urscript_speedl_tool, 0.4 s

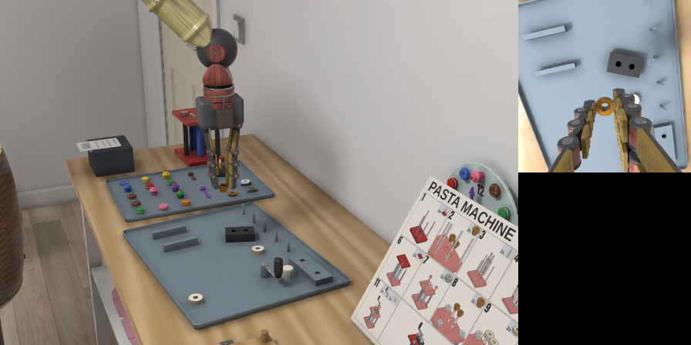R -85 576 1413, 1 100 -1, 95 -1 30, 21. Base. Camera 745, 0 37 93, 100 1 0

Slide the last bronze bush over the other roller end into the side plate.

speedl(in_tool([0.232, 0.042, -0.055, 0.02, 0.00, 0.02]), a=5)
rq_move(221)
set_base([0.000, 0.000, 0.000])
